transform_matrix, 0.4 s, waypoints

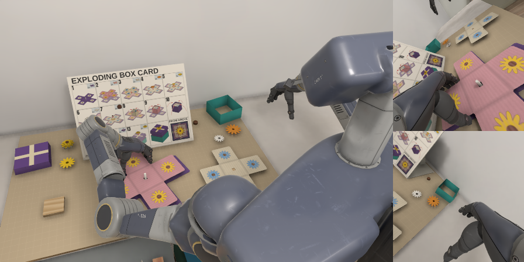R 497 -320 172, 0 0 -100, 100 0 0, 96, tips 15 -12 123, 21 106 124, 4 106 125, -13 107 122, -28 104 102. L 600 213 32, 0 0 -100, -11 99 0, 84, tips 15 3 124, 21 -96 125, 4 -96 125, -12 -96 121, -27 -93 108. Camera -149 405 816, 67 -38 -64, -48 -87 2
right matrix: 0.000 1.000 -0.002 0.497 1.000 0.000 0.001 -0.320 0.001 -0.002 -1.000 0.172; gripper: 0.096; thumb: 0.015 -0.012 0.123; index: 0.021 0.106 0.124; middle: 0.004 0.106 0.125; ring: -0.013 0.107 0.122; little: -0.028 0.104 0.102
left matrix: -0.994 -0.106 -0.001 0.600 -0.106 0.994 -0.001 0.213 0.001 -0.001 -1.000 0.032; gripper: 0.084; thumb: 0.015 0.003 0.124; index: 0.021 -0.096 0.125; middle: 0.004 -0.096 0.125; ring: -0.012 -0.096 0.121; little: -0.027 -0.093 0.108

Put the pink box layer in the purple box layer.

right matrix: 0.000 1.000 -0.002 0.498 1.000 0.000 0.002 -0.320 0.002 -0.002 -1.000 0.172
left matrix: -0.994 -0.106 0.000 0.601 -0.106 0.994 0.000 0.213 0.000 0.000 -1.000 0.027; gripper: 0.088; thumb: 0.015 0.006 0.124; index: 0.021 -0.098 0.125; middle: 0.004 -0.098 0.125; ring: -0.012 -0.099 0.121; little: -0.027 -0.095 0.107
